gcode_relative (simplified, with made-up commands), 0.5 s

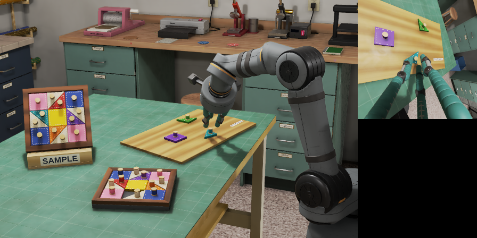R 513 -165 70, 32 -60 -73, 35 -64 68, 26. Camera 7 1317 641, 36 -87 -34, -93 -38 -2

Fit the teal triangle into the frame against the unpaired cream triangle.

G91 G1 X2.8 Y-4.7 Z-5.8
